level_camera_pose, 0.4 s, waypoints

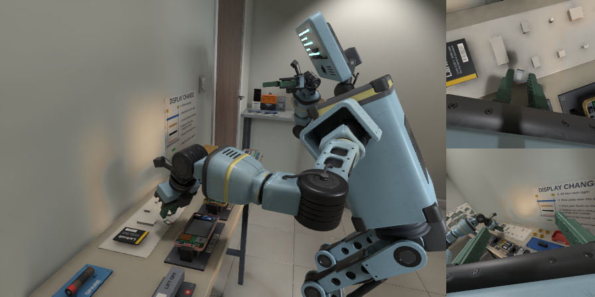R 220 91 1216, -88 7 -46, -45 11 88, 110. L -142 422 711, -34 88 33, 69 0 72, 23. Base. Camera 459, 1 30 95, 100 -4 0
R555523554412507454455511588110 L464606428466588533569500572023 B500500500

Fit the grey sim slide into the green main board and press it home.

L464607428466588533570501571023
